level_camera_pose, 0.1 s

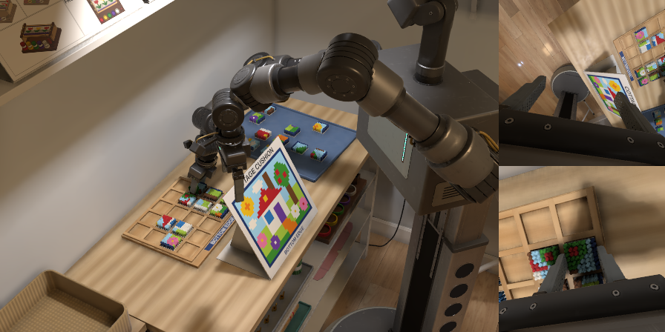R -219 1285 1552, -27 95 15, 48 0 87, 49. L -69 895 1089, 0 100 0, -29 0 96, 110. Base. Camera 1330, -2 61 79, 100 3 0
R445821638473595515548500587049 L483724522500600500471500596110 B500500500

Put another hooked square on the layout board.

R445823638473595515548500588039
